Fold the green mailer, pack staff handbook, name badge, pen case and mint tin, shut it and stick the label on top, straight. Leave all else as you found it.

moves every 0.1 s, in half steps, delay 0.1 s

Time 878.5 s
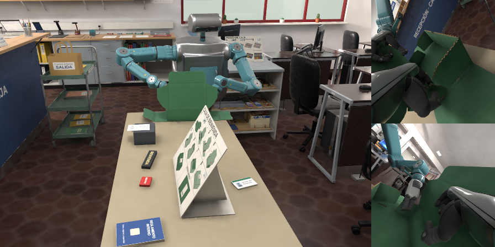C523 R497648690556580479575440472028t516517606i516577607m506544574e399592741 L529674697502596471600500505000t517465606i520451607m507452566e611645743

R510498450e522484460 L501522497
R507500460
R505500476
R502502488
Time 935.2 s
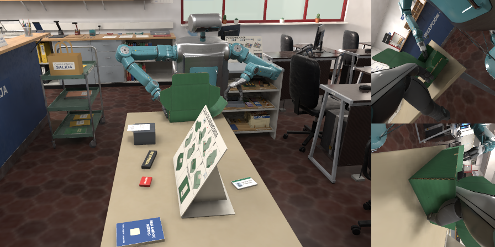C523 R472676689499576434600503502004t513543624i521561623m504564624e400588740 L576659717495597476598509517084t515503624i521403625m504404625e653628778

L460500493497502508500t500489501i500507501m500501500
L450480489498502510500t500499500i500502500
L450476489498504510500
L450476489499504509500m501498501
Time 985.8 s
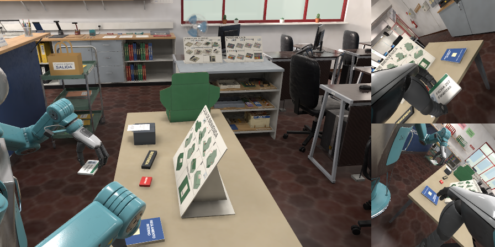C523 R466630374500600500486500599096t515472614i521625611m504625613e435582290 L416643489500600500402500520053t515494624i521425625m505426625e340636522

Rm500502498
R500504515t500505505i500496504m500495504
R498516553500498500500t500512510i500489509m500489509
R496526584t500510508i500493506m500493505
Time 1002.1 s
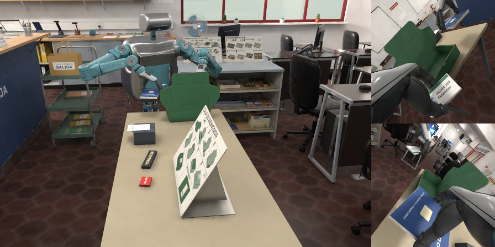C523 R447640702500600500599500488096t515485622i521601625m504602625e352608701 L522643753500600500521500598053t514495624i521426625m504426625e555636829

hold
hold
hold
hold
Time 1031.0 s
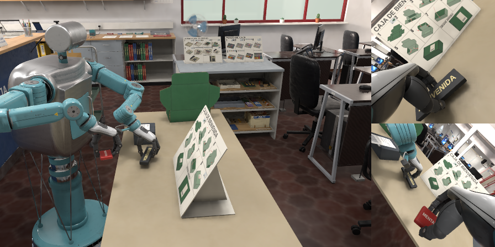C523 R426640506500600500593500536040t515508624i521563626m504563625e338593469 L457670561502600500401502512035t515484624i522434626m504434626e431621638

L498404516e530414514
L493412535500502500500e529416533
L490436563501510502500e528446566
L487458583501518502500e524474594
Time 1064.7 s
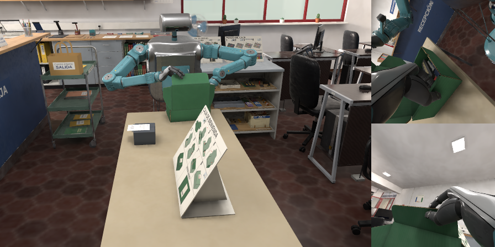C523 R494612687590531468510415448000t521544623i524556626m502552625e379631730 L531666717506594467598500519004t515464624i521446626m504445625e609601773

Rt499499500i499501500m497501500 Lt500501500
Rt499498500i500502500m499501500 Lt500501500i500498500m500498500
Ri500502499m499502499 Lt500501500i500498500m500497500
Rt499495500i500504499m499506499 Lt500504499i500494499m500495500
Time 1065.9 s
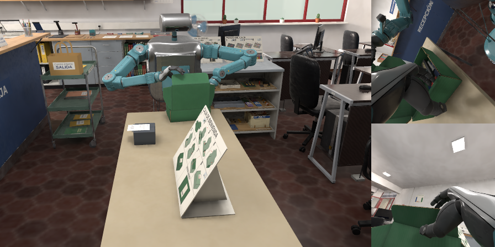C523 R494612687590531468510415448060t515510624i521585626m503584625e379631730 L531666717507594467598500519061t515491624i521415626m504415625e609601773

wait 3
L500498500
R487498501 L500480500
R472496501 L500460500
R461494501 L500448500
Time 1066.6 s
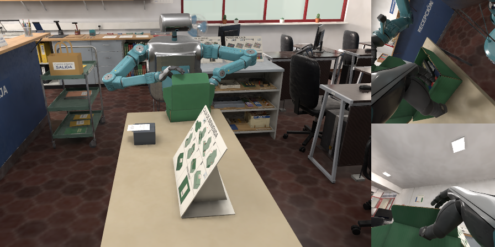C523 R493612687590531468510416448063t515508624i521586625m504586625e378631731 L531665716507594466598500519063t515493624i521414626m504415625e609601773

R461494501 L503448501
R463496500 L517452504511494506500
R462496498 L535460507523486514500
R448496494e460486534 L544462507528482521500
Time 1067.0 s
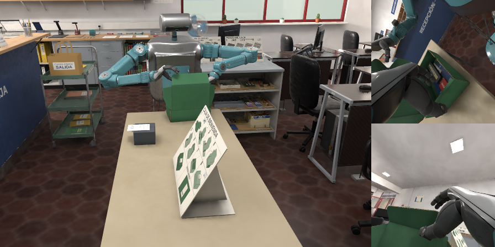C523 R485611687590531468510416447063t515508624i521586625m504586625e371629736 L532654717506595469598501521063t515493624i521414626m504415625e611596776

R430498488 L547464508530482520500
R419500484 L548464510530482520500
R421502481 L548466510530482520500
R427520472503498501500 L548466510530480520500
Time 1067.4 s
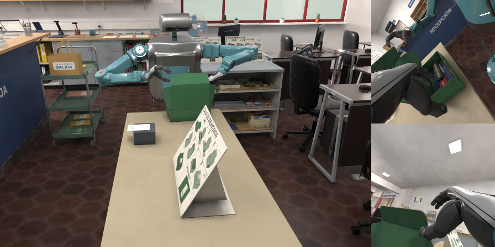C523 R471611685590531468510415448063t515508624i521586625m504586625e363628746 L541646720495599490594509534063t515493624i521414626m504415625e613594785

R436540462505496502500 L549466508530480520500
R456540462514492507500 L549466503529482518500
R479524472521484513500 L549468499529482518500
R495512478524480516500 L548468484530482520500
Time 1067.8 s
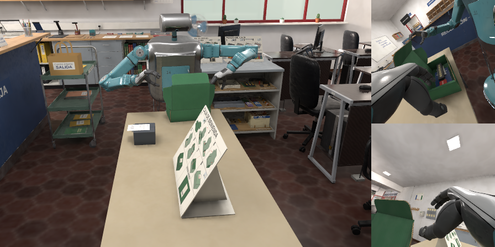C523 R459617679590534473514419444063t515508624i521586625m504586625e366640756 L551639722480598509586513549063t515493624i521414626m504415625e614594791

R496512480527480517500 L541472470530482520500
R496514480529480518500 L527480452530482520500e492492449
R496516480529480518500 L516490439531482517500
R497516482529480516500 L507498434529482518500
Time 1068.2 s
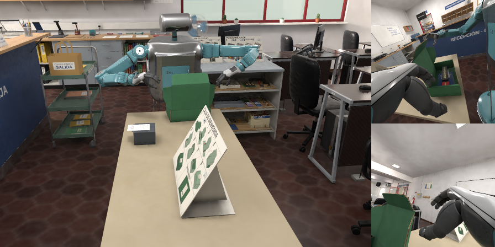C523 R458620676587548494533433433063t515508624i521586625m504586625e362629747 L559633717464590526577513563063t515493624i521414626m504415625e613593786

R497516484527478517500 L501502436529482518500
R500518485527478517500 L500504437529480518500
R500520485527480517500 L497506436529480518500
R500522485527480517500 L491508438527482519500
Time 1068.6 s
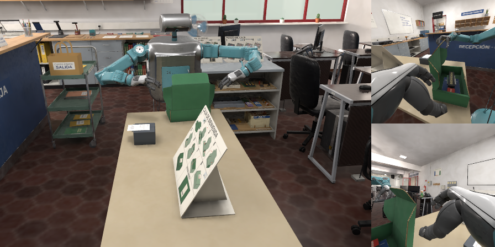C523 R457624673580557518551452428063t515508624i521586625m504586625e366624738 L559632704449577539566507574063t515493624i521414626m504415625e609594772

R503520486527478517500 L485506443527482519500e469528448
R508520488529478516500 L470506454527482517500e473536457
R516520491527480519500 L457508464521484515500e479536470
R522520495527480519500e547474452 L465506480513490510500e487524484
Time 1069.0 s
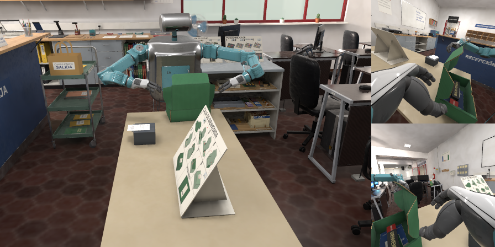C523 R457629671568560542566474430063t515508624i521586625m504586625e374621728 L555632692434560545556499583063t515493624i521414626m504415625e603600760

R526514500527480517500e545462453 L484502494
R530512505526480515500e546456455
R535510505523482514500e548458460 L498500501
R544506507515488511500e540464470 L479500496e496508495
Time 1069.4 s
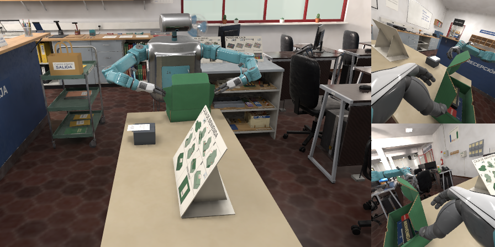C523 R462632672553556563578496438063t515508624i521586625m504586625e384614718 L550633690429554546552496585063t515493624i521414626m504415625e601603758

R552502511e525470481 L455500491e491514489
R555500512e514476487 L445500488
R551500513e511480491 L446498490
R539500520493500499500e497486499 L456500503495500498500
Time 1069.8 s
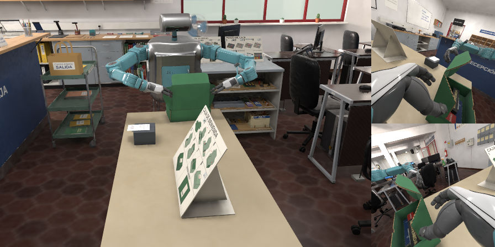C523 R472633674547554570582504442063t515508624i521586625m504586625e390608713 L543633688429554546552496585063t515493624i521414626m504415625e600605757

R526498530488500497500e478490509 L467498518488500497500
R517498536483502496500 L470500528483500496500
R518500538483502496500 L469500528484500498500t501499501
R522502536483500496500 L467502525481500497500
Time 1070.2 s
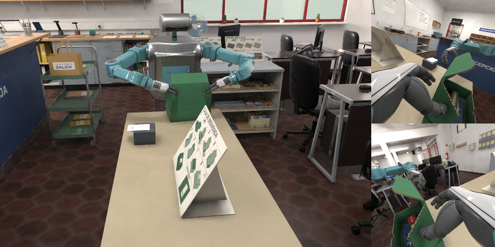C523 R478633679548559566581499442064t514507624i521586625m504586625e388605714 L535633691431559542552501585063t514493624i521414626m504415625e601604759

R523502534483500496500 L465502521481500497500
R516502522488500497500t502502501 L476502515488500498500
Lt502497500
hold
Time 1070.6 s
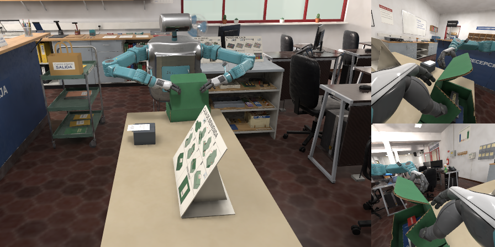C523 R482634685549565558581490442065t514506624i521586625m504586625e384606716 L528634695432565535553510584064t514494625i521414626m504415625e604605763

Rt502503500
R501500502t502504500 Lt502496500
L498500501498500501500
R499504513488500497500e483486507 L497504512486500497500
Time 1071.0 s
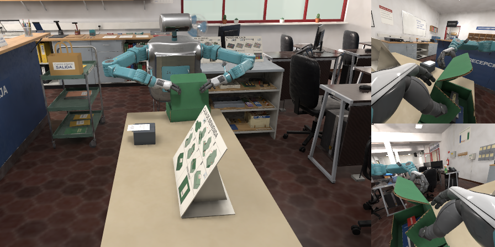C523 R482634685549565558581490443064t515507625i521586625m504586625e384606716 L528634695432565535553510584064t514493624i521414626m504415625e604605763

R495508530472500495500t502503500e465482519 L493508529472498495500t503497500
R491512541462500492500e453490528 L491512541464498491500t502497500
R492516542460500493500e455504532 L491516541462500492500
R493520540462500492500e460508530 L492520538462500492500
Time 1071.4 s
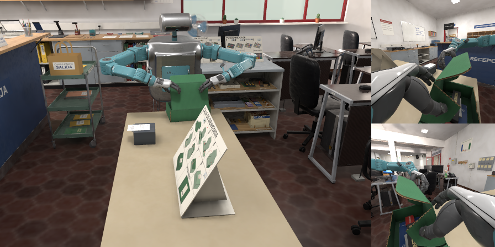C523 R481635690551572547581478446062t515508625i521586625m504586625e378603720 L527635700434572523553522582062t516492624i521414626m504415625e607605770

R494520537461500490500 L491522536462500492500
R494524537462500492500 L491524536460500493500t500499500
R495528535462500492500t501501500 L492526534460500493500
R494530533462500492500i500499500 L493530531462500492500
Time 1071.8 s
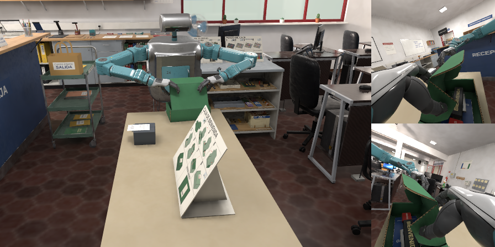C523 R480640697556579525579459455062t516509624i521586625m504586625e370605726 L526640706439579501555541573062t516491624i521414626m504415625e611606780

R495532530462500492500 L493534529462500492500t499499500
R496534528462500492500 L494534526462500492500
R497536525462500492500t501500500 L495536524462500492500t499499500
R498526516474500494500t501500500 L497526514474500494500
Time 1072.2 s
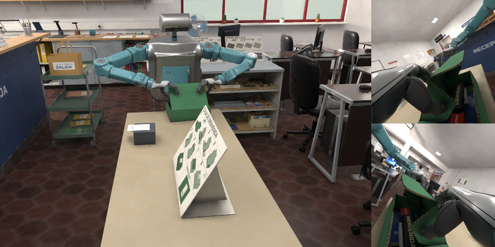C523 R479646702560580502576443468062t516509624i521586625m504586625e365608731 L525646712443580478558557559062t516492624i521414626m504415625e612610789

Rt500500499 L498512505
Rt500501500i501499500 Lt500499500
Rt500501500 Lt500499500i499501499
Lt500499500
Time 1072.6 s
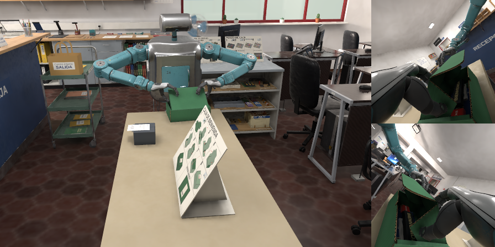C523 R479649704562578493575438475063t515507624i521586625m504586625e364611733 L525649714446578469559562552063t515492624i521414625m504415625e612613792

R500502500
Re502498499
Re501492497 Li501500501
hold
Re502492495
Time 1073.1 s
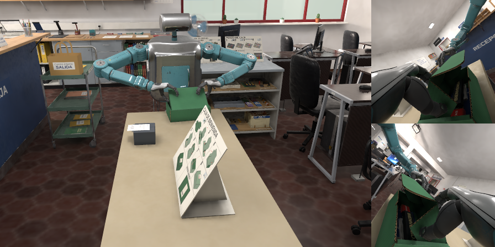C523 R479649704562578493575438475063t515508624i522586625m504586625e364610733 L525649714446578469559562552063t515492624i521414625m504415625e612613792

Rt501501501i500499500 Lt500499501
hold
Ri499500500e502498499
Rt501502500 Lt500501500i500499500
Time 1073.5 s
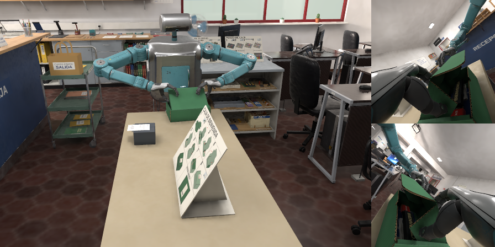C523 R479649704562578493575438475064t515507625i522586625m504586625e364609733 L525649714446578469559562552064t515493625i521414626m504415625e612613792

Re503494497 Lt500495500i500503500m500502500
Rt500502500i500498500m500499500 Lt500494500i500504500
Rt500506500i500495500m500498500e502494495
Re502494495 Lt500494500i500504500m500502500
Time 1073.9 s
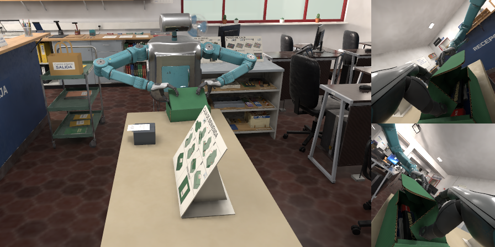C523 R479649704562578493575438475063t515508625i521586625m504586625e364608732 L525649714446578469559562552061t515492625i521415626m504416625e612613792

Ri500495500m500497500e502494495
Rt500505500i500495500e502492495
Rt500504500i500496500e502490495 Li500504500m500501500
Rt500502500i500497500e502488495
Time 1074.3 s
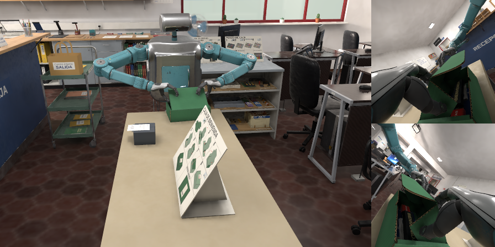C523 R479649704562578493575438475059t515509625i521584625m504583625e364608732 L525649714445578469559562552059t515491625i521416626m504418625e612613792

Rt500501500e503486492 Lt500498500i500502500
R490492491i500498500m500501500e496466491 Lt500499500
R474482480t500501500e493442494 Li500501500
R457470470t500501500e486422502 Lt500499500m500499500
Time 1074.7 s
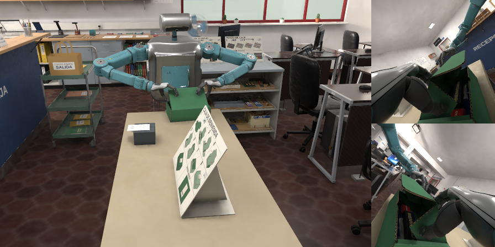C523 R478649704562578494575439475060t515509625i521585625m504583625e364608732 L524649714445578469559562552059t515491625i521416626m504418625e612613792

R441462462t501500500
R445456471508510499500i500501500m500502500 Lt500499500
R468458502523514503500t500499500i500503500m500503500 Li500501500
R488466533534514508500 Lt500499500
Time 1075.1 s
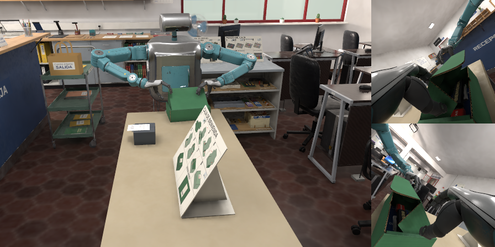C523 R469643700562579495574440470060t515509625i521584625m504584625e361594734 L524649714446578469559562552060t515492625i521416626m504417625e612613792

R490464537534516509500t500499500
R490464537534516509500
R492464538536516509500 Lt501500500
R507468536535516507500
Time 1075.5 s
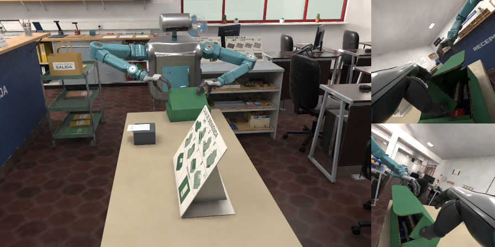C523 R467635708557582509573455448062t515508625i521586625m504586625e359583738 L525649714445578469559562552061t514492625i521415626m504417625e612613792

R522474532534516508500
R541484524534516509500
R552494515536516509500
R560504509535516507500
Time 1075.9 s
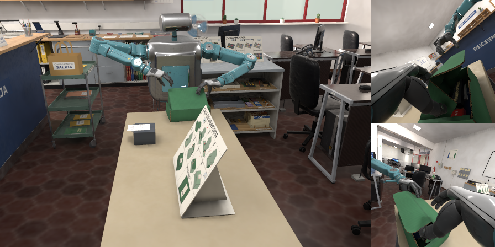C523 R472631715554581523567475431063t515508625i521586625m504586625e362575737 L525649714446578469559562552061t515492625i521415626m504417625e612613792

R561508507534516508500
R568516508526514506500
R581524512514508503500
R575530512506504500500
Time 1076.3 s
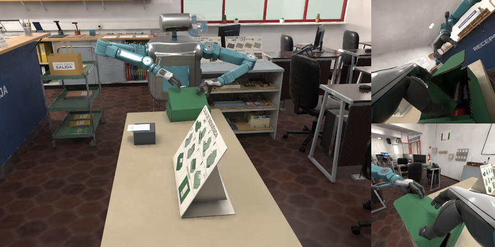C523 R486633718553577535560494421063t515508625i521586625m504586625e374576724 L525649714446578469559562552061t515493625i521415626m504417625e612612792

R557528511
R531520507 L512492497
R512508503 L530482494
R503502501 L544476492i500499500m500497500
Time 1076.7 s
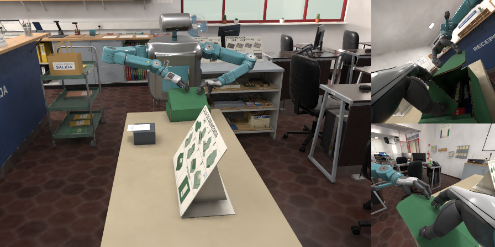C523 R496638719554577536560496420063t515508625i521586625m504586625e385585715 L526648713446578470559562552061t515493625i521416626m504417625e612612792

L552478494i500498500
L558474478500504496500
L566468451503510486500
Rm501499500 L562468426505516476500e495498441
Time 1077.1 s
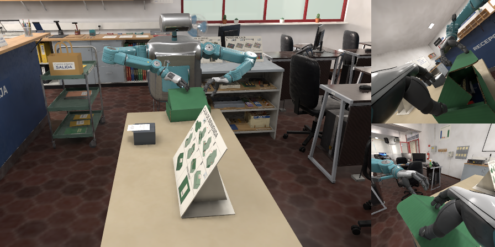C523 R497638720554577535560495420063t515508625i521586625m504587625e385586715 L538643710447579471562560551062t515492625i521415626m504415625e613609796

L550478414507518471500e485506413
L518498410508518466500e471512391
Rm500499500 L482522410508518466500e457512377
L454538415508520466500
